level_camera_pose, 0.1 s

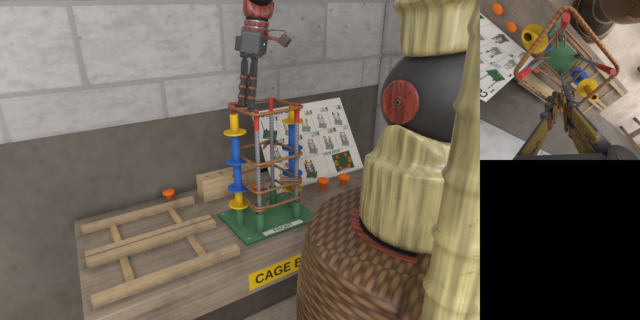R 12 163 906, -16 99 3, -29 -2 -96, 7. Base. Camera 518, -2 35 94, 100 5 0
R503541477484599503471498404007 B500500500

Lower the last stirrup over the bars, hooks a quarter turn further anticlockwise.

R503544477484599503471498404000
